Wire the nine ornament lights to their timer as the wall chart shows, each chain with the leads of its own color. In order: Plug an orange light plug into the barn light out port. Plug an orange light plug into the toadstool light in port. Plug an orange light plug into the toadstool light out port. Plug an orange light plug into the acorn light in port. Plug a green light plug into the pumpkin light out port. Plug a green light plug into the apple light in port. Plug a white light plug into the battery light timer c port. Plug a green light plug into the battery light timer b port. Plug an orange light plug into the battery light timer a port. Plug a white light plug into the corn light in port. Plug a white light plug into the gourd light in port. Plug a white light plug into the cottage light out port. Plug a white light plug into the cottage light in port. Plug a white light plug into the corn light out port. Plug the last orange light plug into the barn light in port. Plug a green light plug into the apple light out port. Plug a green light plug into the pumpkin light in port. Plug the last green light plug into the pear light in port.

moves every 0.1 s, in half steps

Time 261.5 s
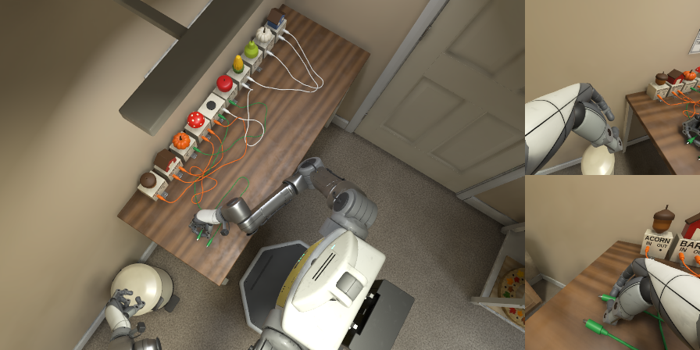C574 R458876294478584451409500541000t518540621i519560622m507549568r489546560e570848351 L413828237530584546584500446005t517464622i518434624m507453580r489456572e465805126

R517466533497522497500t500509497i501492496m500500499
R526470552497528495500t500511496i501490495
R532474573499532494500t501514495i503487493e532496514
R537476584499532494500t501516493i503485491m500500501r500500501e538490522
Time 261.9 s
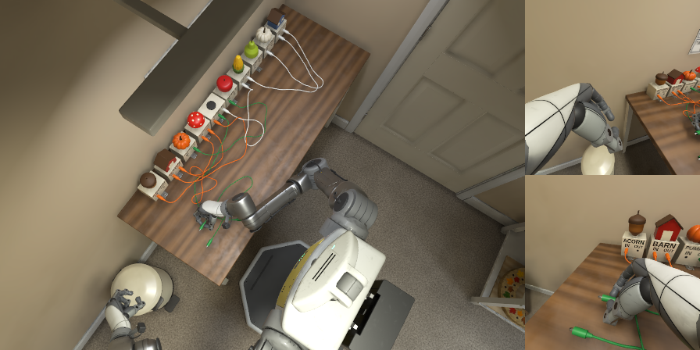C574 R462868304471584454419504558000t518539621i519561623m507549567r489547559e575848351 L413828237530584546584500446005t517464622i518434624m507453580r489456572e465805126

R539480596497532495500t501518492i503483490e544486525
R543484601497530495500t501520491i501481488
R543488603497530495500t502521490i501480488
R544490605497532495500t502522490
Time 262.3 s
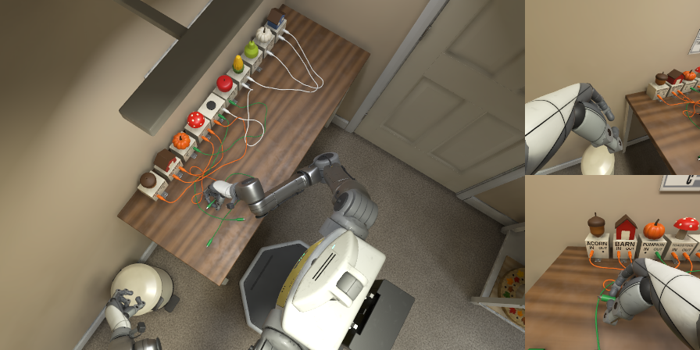C574 R469865322466584458432508573000t518540621i521560622m507549568r489547560e586845356 L413828237530584546584500446005t517464622i518434624m507453580r489456572e465805126

R542492606497532495500t502522490e546480521
R542494606497532495500t502522490e544476523
R542496606495532495500t502522490e541478520
R542496606495532497500t502520491i503482490e538480516
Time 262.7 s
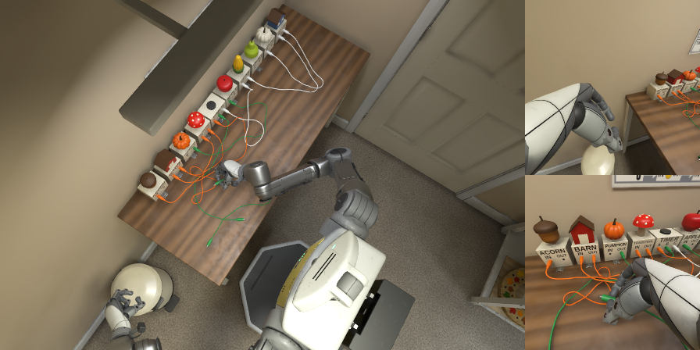C574 R478864348459584465453514587000t518540622i520560623m507549568r489547560e595841360 L413828237530584546584500446005t517464622i518434624m507453580r489456572e465805126

R542496606495532497500t502522490i503480488e536480515
R540496606497532497500t502522490i504480488e529480512
R539500604495532497500t502522490e525482511
R537500604495532497500t502522490e521484512
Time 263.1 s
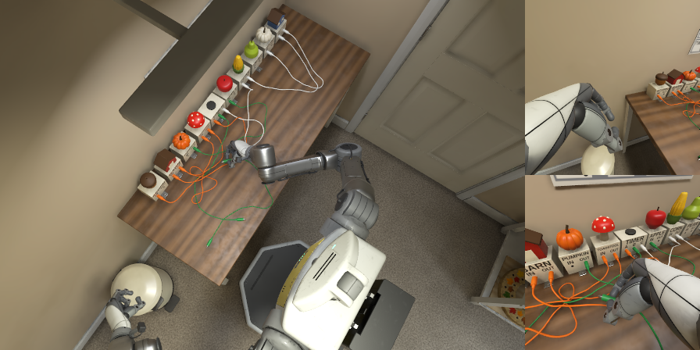C574 R485863367454584470471518594000t518540622i519560623m507549568r489547560e603837363 L413828237530584546584500446005t517464622i518434624m507453580r489456572e465805126

R538500606495532497500t502522489e515486511
R535502605496532499500t502520491i504482490e510486510
R535504603496532499500t502522489i504480488e506486511
R533502605496532499500t502522489
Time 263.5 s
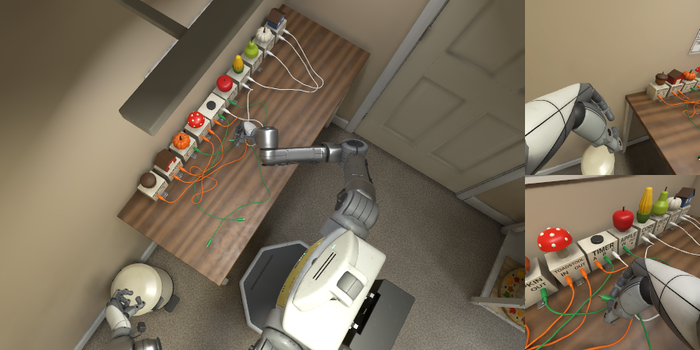C574 R492864393449583479496523597000t518540621i519560623m507549568r489547560e606833366 L413828237530584546584500446005t517464622i518434624m507453580r489456572e465805126

R531504606496532499500t502522489
R529506606496532499500t502522490
R528506607494532499500t502522490e481490514
R525508605494532501500t502522489e473488518
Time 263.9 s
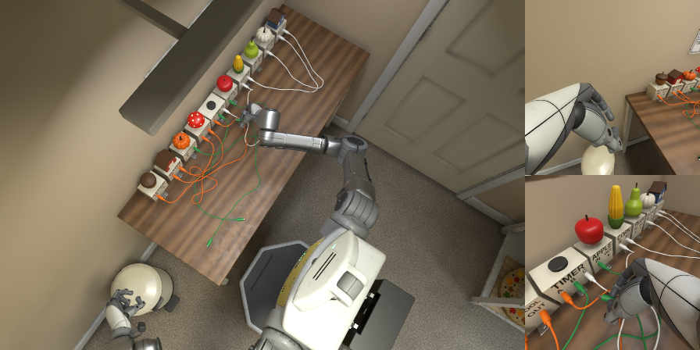C574 R498866416445583486519528594000t518540622i520560623m507549568r489547560e604831368 L413828237530584546584500446005t517464622i518434624m507453580r489456572e465805126

R520508600496532501500t502522489e465492516
R514510591496532501500t502522489e456496514
R504512575496532501500t502522489e447500512
R497512560496532501500t502522489
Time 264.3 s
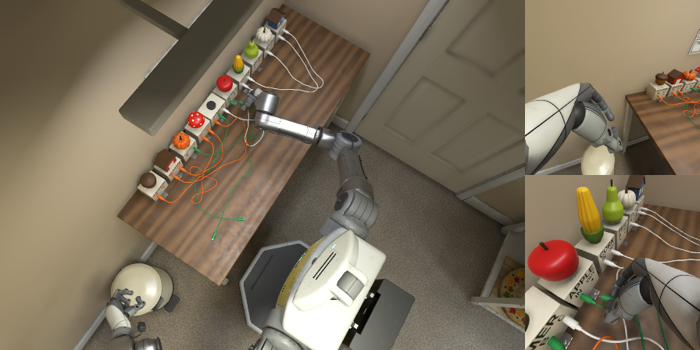C574 R500868436442582495539532586000t518540621i520560623m507549568r489547560e596830371 L413828238530584546584500446005t517464622i518434624m507453580r489456572e465805126

R489510541498526500500t502522489
R485508526498520500500t502522489
R490506510t502522489
Rt501520491i503482490
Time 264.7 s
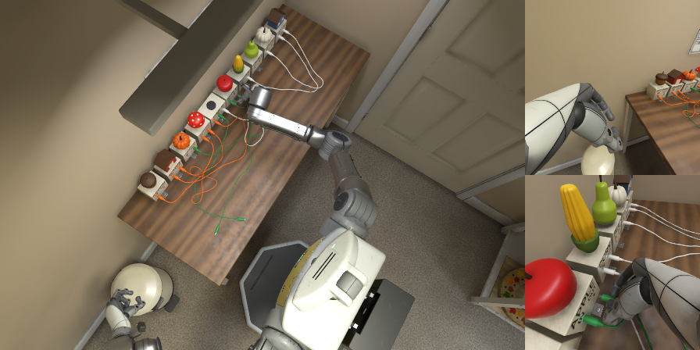C574 R498870443442581502551535579000t518540621i520560623m507549568r489547560e588831371 L413828238530584546584500446005t517464622i518434624m507453580r489456572e465805126

Rt501515494i502487494m500500499r500500499
Rt500510497i501492497
Rt500510496
Rt500510496
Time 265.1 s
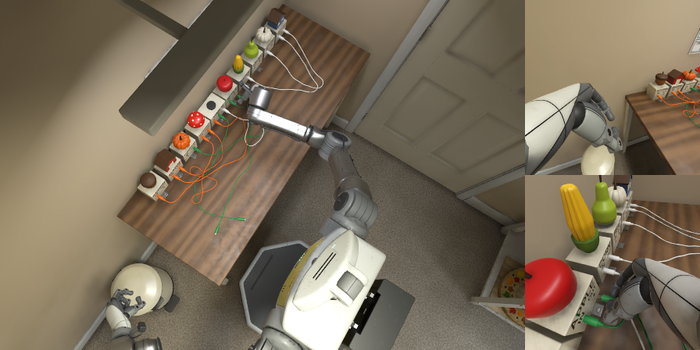C574 R498870443442581502551534579000t518540622i519561624m507549567r489547559e588831371 L413828237530584546584500446005t517464622i518434624m507453580r489456572e465805126

Rt500510496i501490495
R500496498t500510496m500500501
Rt500510496r500499501
Rt500510496
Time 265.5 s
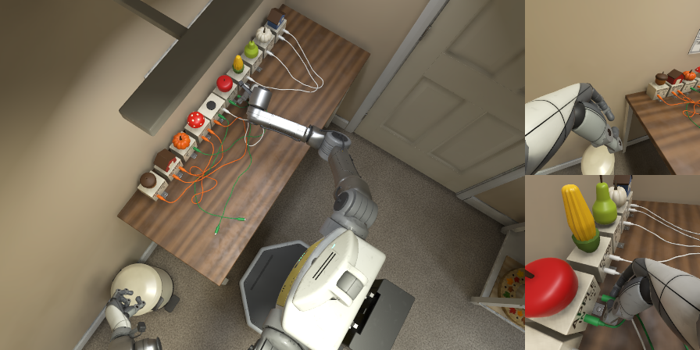C574 R498870442442581502551534579000t518540622i519561624m507549567r489547559e588831371 L413828237530584546584500446005t517464622i518434624m507453580r489456572e465805126

Rt500510496
Rt500510496
R500500502500502500500t500510496
R497502505500506502500t500510496
R493502506500508502500t500510496
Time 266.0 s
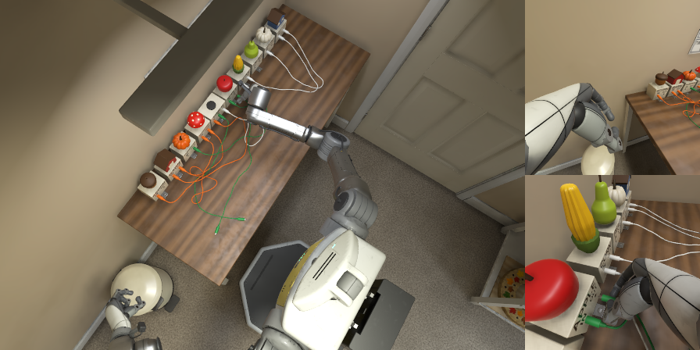C574 R497870443442581503552534578000t518540622i519561624m507549568r489546560e587831371 L413828237530584546584500446005t517464622i518434624m507453580r489456572e465805126

R491500506t500510496
R493498506t500510496
R495498503t500510496
R495498503t500511496i502489495
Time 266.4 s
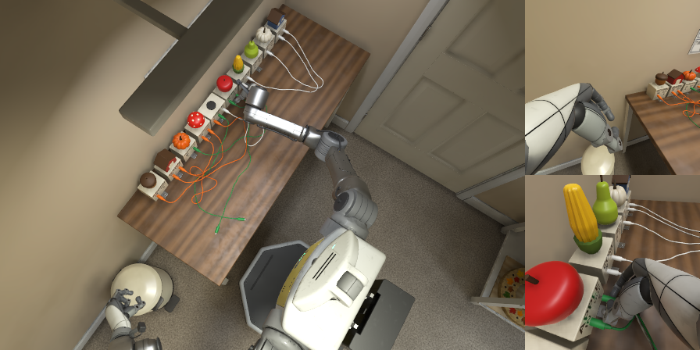C574 R495871444441581505554534577000t518539622i519561624m507549568r489546560e584831371 L413828237530584546584500446005t517464622i518434624m507453580r489456572e465805126

R495498503t500514494i503487493
R495498503t500516493i503485491
R495500503t501518492i503483490
R493500504t501520491i503481489
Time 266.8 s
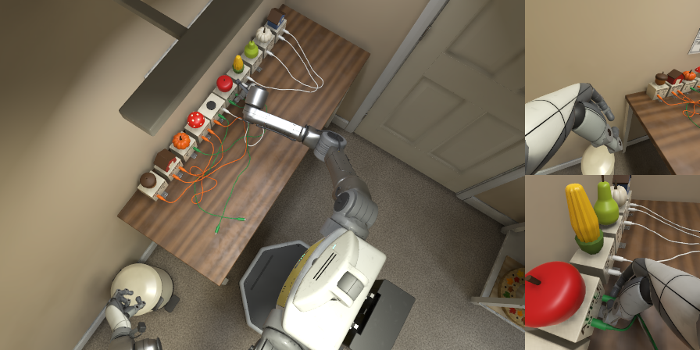C574 R495871444441581505554534577000t518539621i519560623m507549568r489546560e583831371 L413828237530584546584500446005t517464622i518434624m507453580r489456572e465805126

R493498506t501523490i504480488
Rt501523490
R493500506t501523489
R491500506t501523489
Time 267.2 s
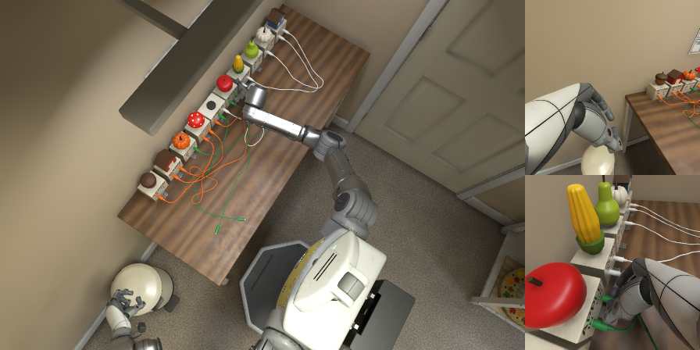C574 R495871445442581505554534577000t518539621i520560623m507549568r489546560e583831371 L413828237530584546584500446005t517464622i518434624m507453580r489456572e465805126

Rt501523489
R491498506t501523490
R491498504t501523489
R493498504t501523489
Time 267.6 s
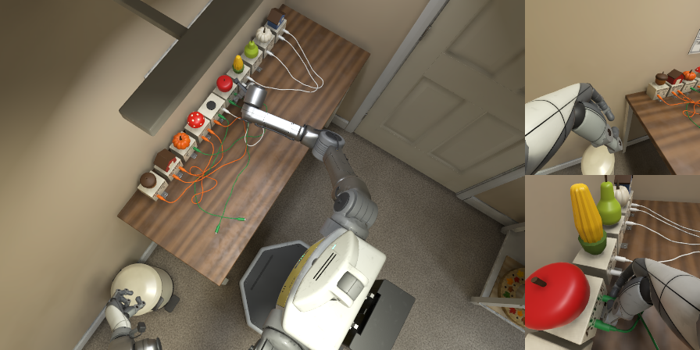C574 R494871445442581505554534577000t518539622i520560623m507549568r489546560e582830372 L413828237530584546584500446005t517464622i518434624m507453580r489456572e465805126

Rt501523489
R495498503t501523489
R500498500t501523489
R502498498t501523489
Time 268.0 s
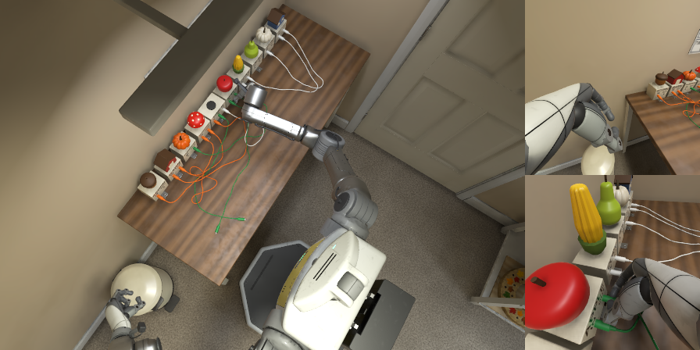C574 R494871445441581505554534577000t518539622i520560623m507549568r489546560e582830372 L413828237530584546584500446005t517464622i518434624m507453580r489456572e465805126

Rt501523489
Rt501523489
Rt501523489
Rt501523489
R500498500t500512495i501490495
Rt500499500i500499500
Ri501500500
Ri501501500
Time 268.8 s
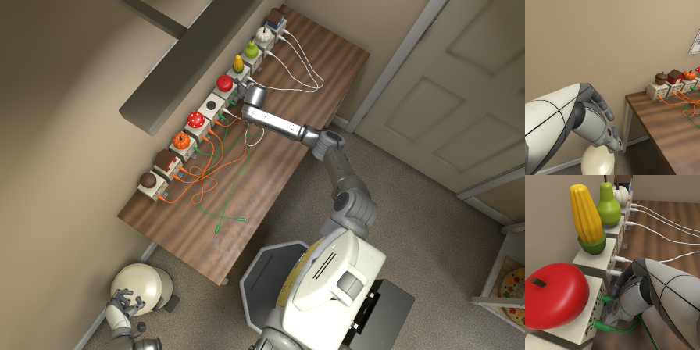C574 R494870445441581505554534577001t518538622i519561623m507549568r489546560e582830372 L413828237530584546584500446005t517464622i518434624m507453580r489456572e465805126

Rt500500499
Rt500499500i500501500
hold
Rt500499500i499501499
R502492498
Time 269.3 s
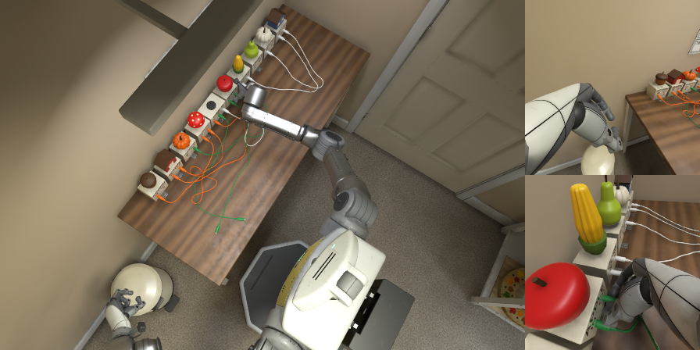C574 R494871445441581505554534577003t517536622i520563623m507549568r489546560e582830372 L413828237530584546584500446005t517464622i518434624m507453580r489456572e465805126

R505480497
R510470490502496500500t500501500
R515470476502488500500i500501500m500499502r500499502e530490508
R515474464502478500500t500500501i500502501m500499506r500499505
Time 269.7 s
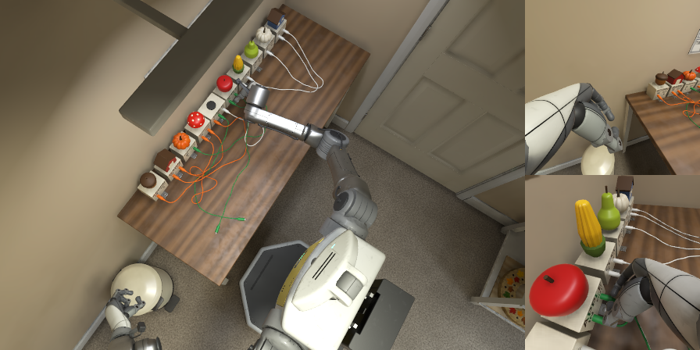C574 R495865442442581502549533580003t517537621i519564622m507548569r489546562e586829372 L413828237530584546584500446005t517464622i518434624m507453580r489456572e466805126

R511478459502468498500m500498508r500499506
R507482457502464498500m500499508r500499506
R505486456502460500500m500500506r500499505
R502488454504460499500m500500502r500499504
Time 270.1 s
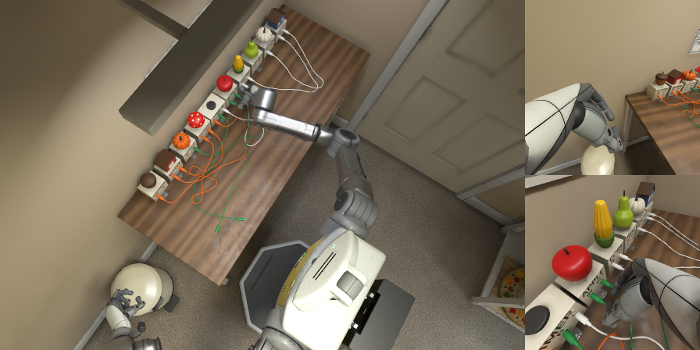C574 R497862432444582489527531591004t517536622i519565623m507547579r489544569e595828373 L413828237530584546584500446005t517464622i518434624m507453580r489456572e465805126

R502490452504460499500m500500502
R500492453502460500500
R500492453502460502500e534480507
R500492453502460502500
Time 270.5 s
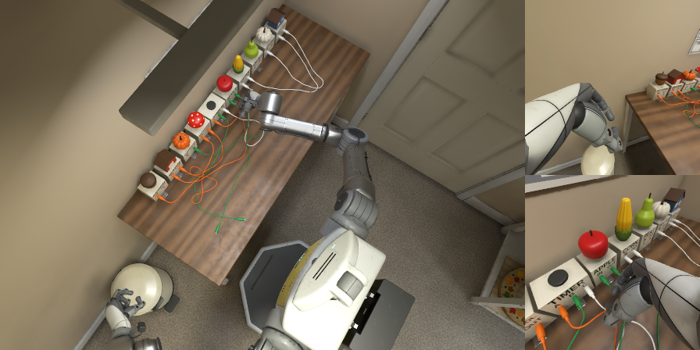C574 R497861422449583476500528596004t517536622i519565623m507546580r489544571e603825373 L413828238530584546584500446005t517464622i518434624m507453580r489456572e465805126

R500492453502460502500
R498494453502460502500
R498496453502462502500
R498496451502462502500
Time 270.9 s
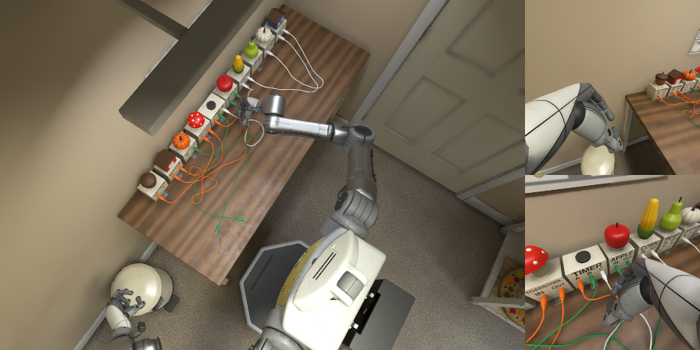C574 R496860411457583465474526593004t517536622i519565623m507546580r489544571e609821374 L413828238530584546584500446005t517464622i518434624m507453580r489456572e465805126

R498496453502460502500
R496494454502460502500
R496496454502460502500
R496496452501462504500
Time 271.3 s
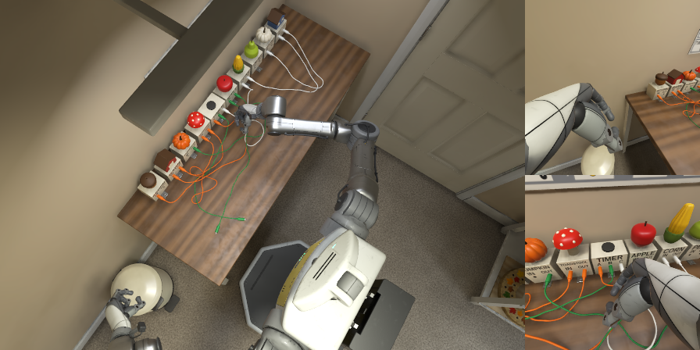C574 R496860401468584456448523582004t517536622i519565623m507546580r489544571e611817376 L413828238530584546584500446005t517464622i518434624m507453580r489456572e465805126

R498496451501462504500
R498496451503460503500
R496496452503460503500
R496498452500462502500
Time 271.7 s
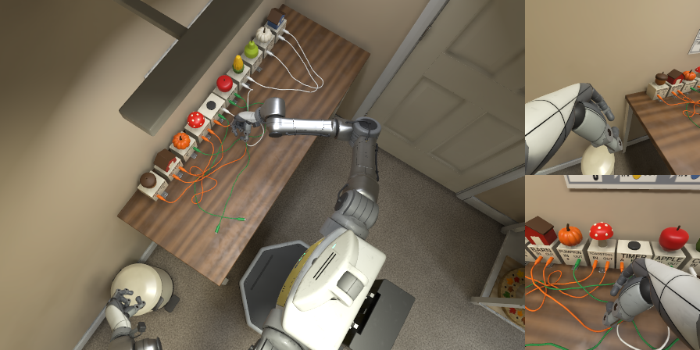C574 R496859391479584450426520565004t517536622i519565623m507546580r489544571e612814378 L413828237530584546584500446005t517464622i518434624m507453580r489456572e465805126

R494498452500462502500
R493498450501460504500
R495498450501460504500
R496498452501460504500
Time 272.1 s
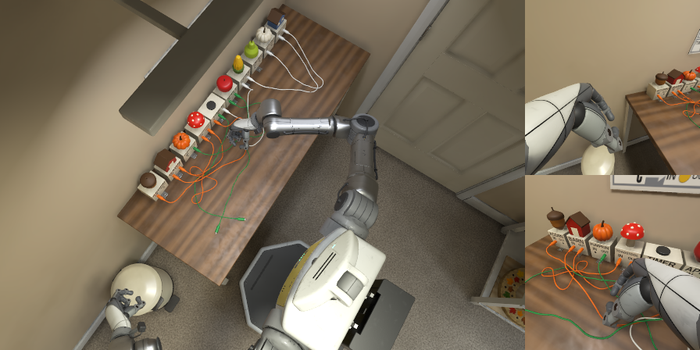C574 R495859380492585447411518541004t517536622i519565623m507546580r489544571e609811380 L413828238530584546584500446005t517464622i518434624m507453580r489456572e465805126

R495498450501462504500
R493498450499462504500
R493498450499460504500
R493500450498460502500
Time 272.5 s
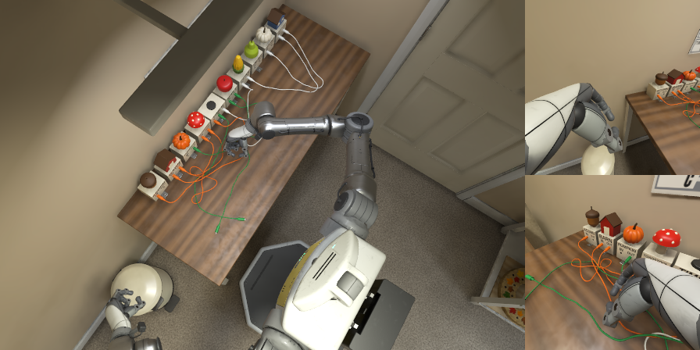C574 R494860370505585447402515514004t517536622i519565623m507546580r489544571e605811381 L413828237530584546584500446005t517464622i518434624m507453580r489456572e465805126

R493500450500462502500
R495500450499462504500
R495500450499462504500
R495500450498462502500
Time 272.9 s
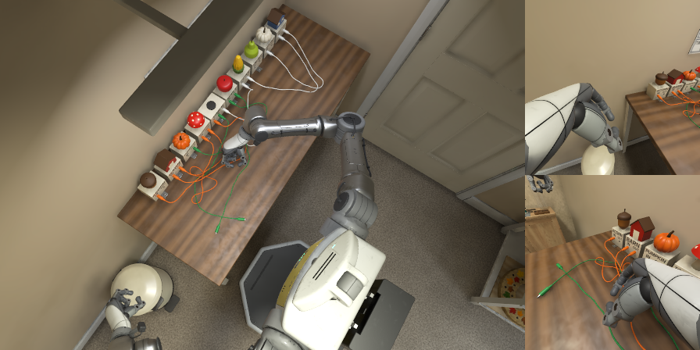C574 R493860359518585450402513487004t517536622i519565623m507546580r489544571e598813382 L413828237530584546584500446005t517464622i518434624m507453580r489456572e465805126

R495500450498462502500
R495502450499460504500
R495502450499460504500
R495502448497462503500
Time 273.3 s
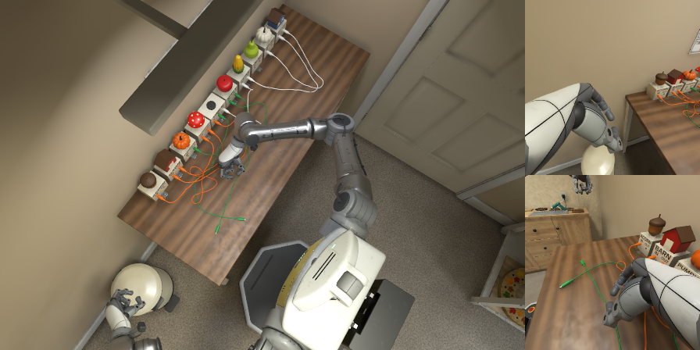C574 R492861349529585456409510459004t517536622i519565623m507546580r489544571e589815382 L413828237530584546584500446005t517464622i518434624m507453580r489456572e465805126

R495502448496462501500
R495502450497462503500
R495502448497462503500
R495504448498462502500
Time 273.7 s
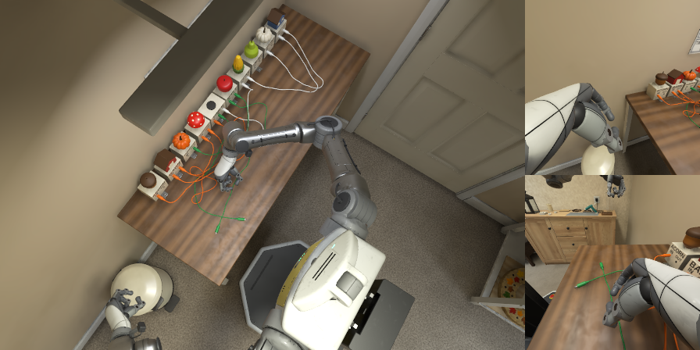C574 R491862338539585464424507436004t517536622i519565623m507546580r489544571e578818380 L413828237530584546584500446005t517464622i518434624m507453580r489456572e465805126

R495504448498460502500
R497504449497460503500
R497504449496462501500
R497506447496462501500
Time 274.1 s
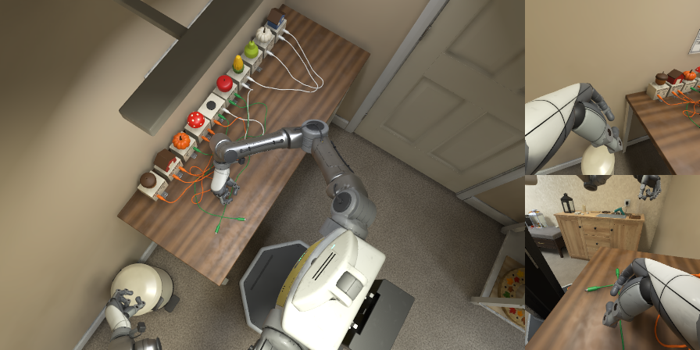C574 R491863328547584474445505417004t517536622i519565623m507546580r489544571e566820378 L413828237530584546584500446005t517464622i518434624m507453580r489456572e465805126

R497508449496462501500
R497508449496462501500
R497510449496462501500
R499512449496462501500
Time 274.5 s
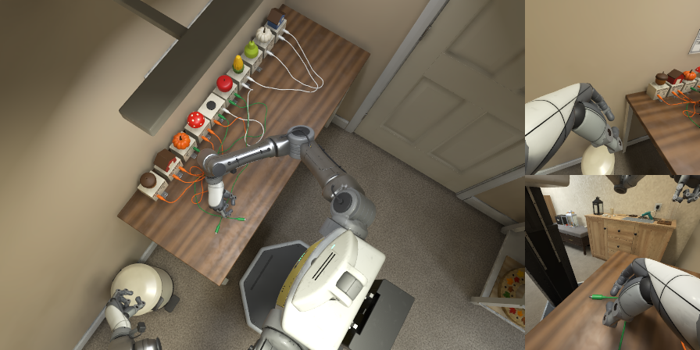C574 R490865319552584484467502406004t517536622i519565623m507546580r489544571e554822372 L413828237530584546584500446005t517464622i518434624m507453580r489456572e465805126

R501516451498462500500
R503518458498466500500
R506520472498472500500
R507516484498482500500
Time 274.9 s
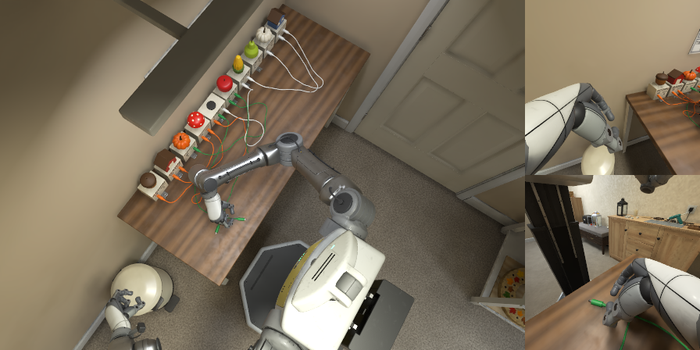C574 R491870310554584497493500400004t517536622i519565623m507546580r489544571e544824366 L413828237530584546584500446005t517464622i518434624m507453580r489456572e465805126

hold
hold
hold
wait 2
R504498501
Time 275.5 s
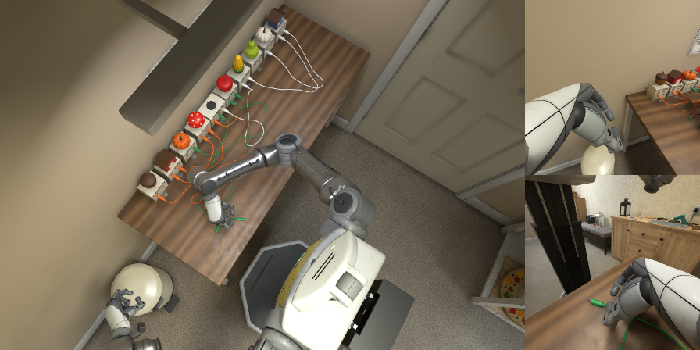C574 R491870310554584497495500400004t517536622i519565623m507546580r489544571e543825365 L413828237530584546584500446005t517464622i518434624m507453580r489456572e466805126

hold
hold
hold
R527514502500504500500t499496500i499504501
R548528502500508500500t499495500i499505500
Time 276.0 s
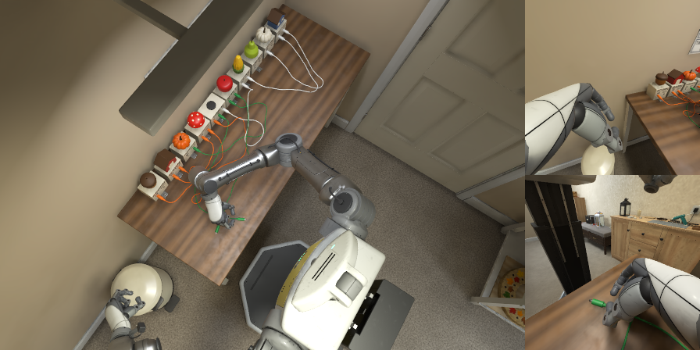C574 R493871310554584497494500400005t517535622i519566624m507547580r489544571e546825366 L413828237530584546584500446005t517464622i518434624m507453580r489456572e466805126

R545532500i499504500
R527528500
R510524500
R504518499
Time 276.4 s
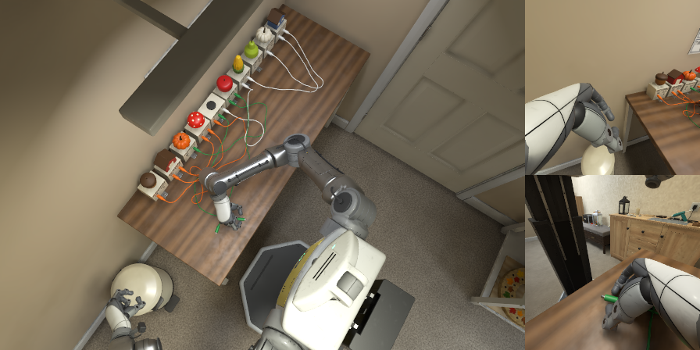C574 R499877310554584495491500400011t516531622i518570624m507547580r489544571e552828366 L413828237530584546584500446005t517464622i518434624m507453580r489456572e466805126

R502508500
hold
hold
hold
Rt500500501i500500501
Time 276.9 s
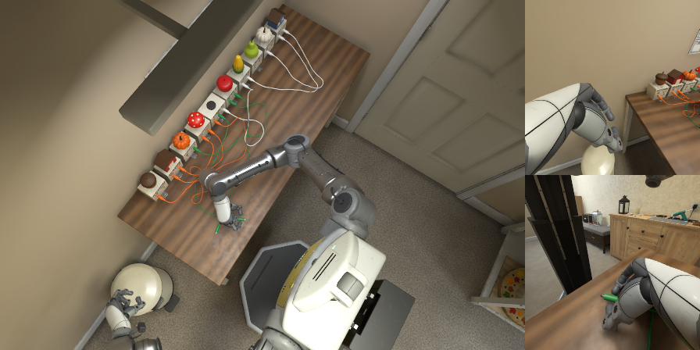C574 R499878310554584495491500400011t517531621i518570623m507547580r489544571e552829366 L413828237530584546584500446005t517464622i518434624m507453580r489456572e465805126

Rt500504501i500496501
hold
Ri500496501
Rt500504501i500496501
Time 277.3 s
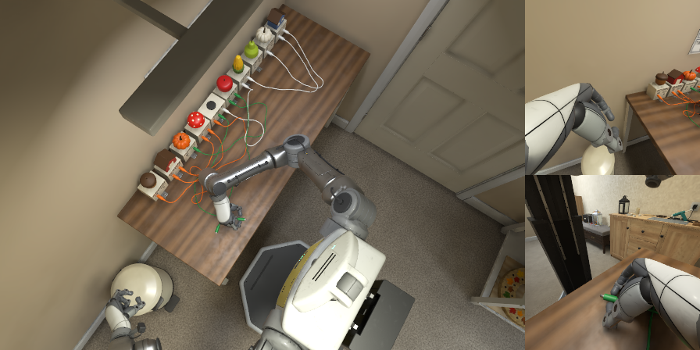C574 R498878310554584495491500400006t517534622i519566623m507547580r489544571e552829366 L413828237530584546584500446005t517464622i518434624m507453580r489456572e465805126

Ri500496500
Rt500504500i500495500
Rt500504500i500495500
Rt500500501i500500501
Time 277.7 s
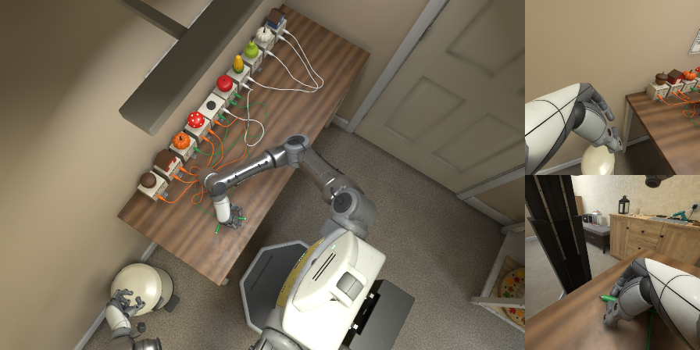C574 R498878310554584495491500400001t517537622i519562623m507546580r489544571e552829366 L413828237530584546584500446005t517464622i518434624m507453580r489456572e465805126

R504504501t500508497i501493496m500501498r500500499
Rt501517493i503485491m500500497r500500497
Rt502523490i504479487m500500496
Rt502521492i504481489m500500497r500500497
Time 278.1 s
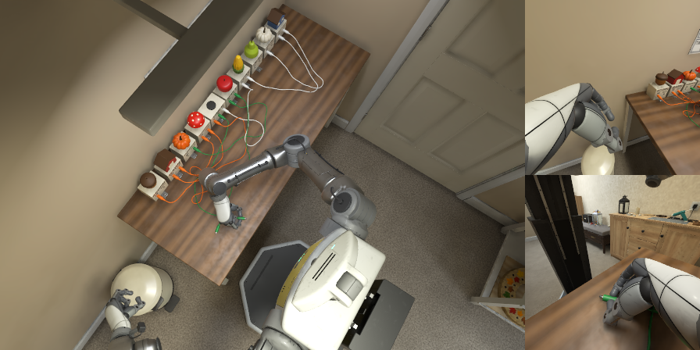C574 R499878310554584495491500400000t518539621i519560622m507547577r489544568e552829366 L413828237530584546584500446005t517464622i518434624m507453580r489456572e465805126

Rt502521492i504481489m500500497r500500497
Rt502521492m500500497r500500497
Rt502521491m500500497r500501497
Rt502521491m500500497r500501497
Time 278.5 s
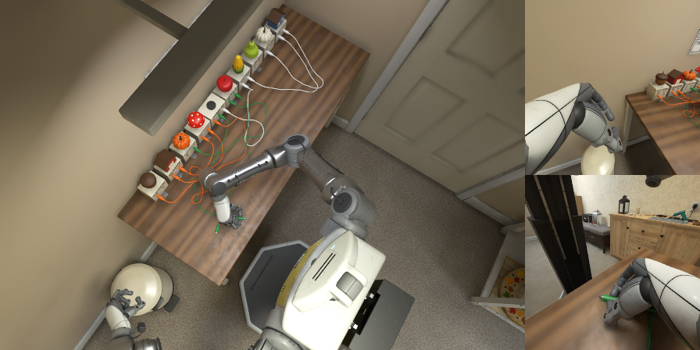C574 R499878310554584496491500400000t518539621i519560622m507547572r489544564e552829366 L413828237530584546584500446005t517464622i518434624m507453580r489456572e465805126

Rt502521491m500500497r500501497
Rt502521491m500500497r500501497
Rt502521491m500501498
Rt502521491m500501498r500501499
Rt502521491m500501499
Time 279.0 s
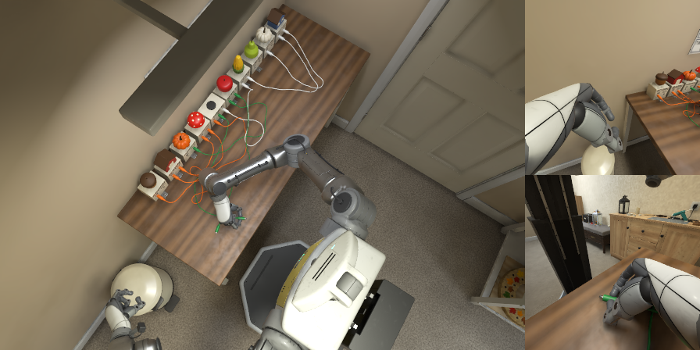C574 R499878310554584495491500400000t518539621i519560622m507548569r489546561e552829366 L413828237530584546584500446005t517464622i518434624m507453580r489456572e465805126

R504490499t502521491m500501499
R504480499500502500500t502521491
R501470504500510500500t502519492i504483490
R500470508500518500500t501513495i502488494m500500499r500501499
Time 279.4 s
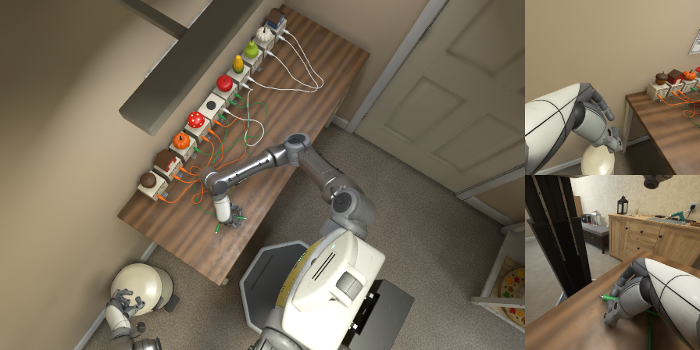C574 R498875310554584494488501401000t518539621i519560622m507549568r489546560e553828368 L413828237530584546584500446005t517464622i518434624m507453580r489456572e465805126

R497472513500526500500t500508497i501493497
R494474518498534500500t500508497
R492476520498540502500t500509497
R493482524500540502500t501510497i502491496m500500501
